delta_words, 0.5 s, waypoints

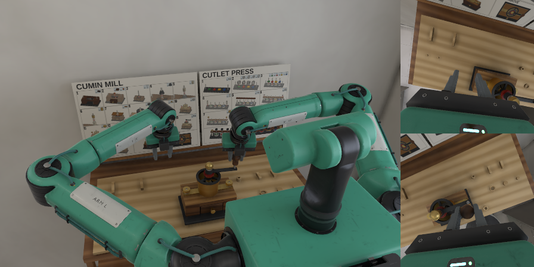R 131 682 884, -1 94 34, 100 0 2, 30. L -136 681 895, -7 97 24, 96 0 28, 41. Camera 932, 0 55 84, 100 0 0

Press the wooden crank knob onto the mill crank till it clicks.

R right 1 down 2 away 10 close 30 L right 0
